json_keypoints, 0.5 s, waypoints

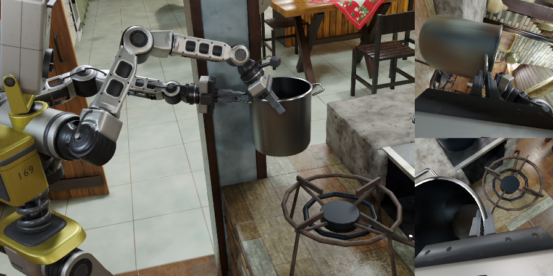R 541 -493 417, 22 -53 -82, -92 -40 1, 4. L 547 -338 429, 48 -87 -12, 8 -10 99, 8. Camera -573 -1070 1016, 69 54 -48, 57 -82 -10
{"right": {"points": [514.7, -428.9, 515.6, 552.1, -487.8, 417.2, 530.3, -497.3, 417.5]}, "left": {"points": [490.0, -234.1, 443.5, 548.4, -339.8, 442.8, 546.3, -337.1, 415.0]}}

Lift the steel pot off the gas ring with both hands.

{"right": {"points": [549.9, -417.4, 494.4, 590.7, -474.1, 396.3, 572.6, -483.5, 396.3]}, "left": {"points": [515.4, -224.2, 418.4, 579.2, -326.2, 414.1, 578.0, -324.2, 394.3]}}
